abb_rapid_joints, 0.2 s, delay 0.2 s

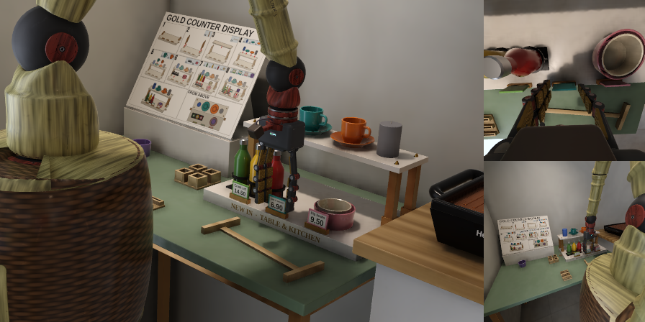R joints 33 22 36 100 0 21 -17, 441 -268 41, 0 0 -100, -28 -96 0, 62. Torso joints 260. Base. Camera -961 -854 635, 85 41 -32, 45 -89 5
MoveAbsJ [33.1,22.5,35.8,100.4,-0.3,21.3,-16.6], vmax, fine, tool0;
g_MoveTo 62.0;
Set_torso [260.3];
Set_base [0.0,0.0,0.0];

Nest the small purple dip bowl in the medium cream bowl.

MoveAbsJ [33.1,20.9,35.1,101.2,-0.3,22.9,-16.6], vmax, fine, tool0;
g_MoveTo 70.0;
